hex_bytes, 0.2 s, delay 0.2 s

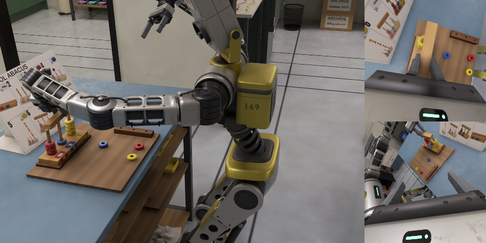R -141 528 1721, -43 58 -69, -59 40 70, 110. L -459 707 1381, 14 83 53, 97 0 -25, 26. Base. Camera 885, -1 48 88, 100 3 0

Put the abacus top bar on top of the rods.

8008008008008008000007ED7FA820800800800FFD800800800
